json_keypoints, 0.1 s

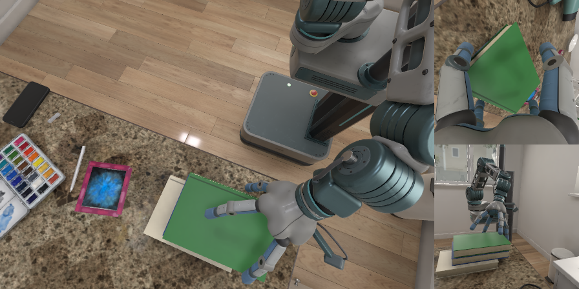R 139 664 117, 33 45 -83, 92 6 40, 160, tips 0 -94 157, 93 0 158, 0 93 158, -93 0 158. Camera 219 650 588, 11 -26 -96, -93 -37 0
{"arm": {"points": [98.8, 609.0, 216.0, 55.9, 658.6, 81.0, 221.1, 668.7, 152.6], "thumb": [0.0, -93.5, 157.2], "index": [93.2, 0.0, 157.6], "middle": [0.0, 93.2, 157.6], "ring": [-92.9, 0.0, 157.9]}}

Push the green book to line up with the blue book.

{"arm": {"points": [94.0, 611.7, 197.0, 54.4, 664.9, 62.4, 219.6, 665.6, 134.9], "thumb": [0.0, -93.6, 157.1], "index": [93.1, 0.0, 157.6], "middle": [0.0, 93.1, 157.6], "ring": [-93.3, 0.0, 157.8]}}
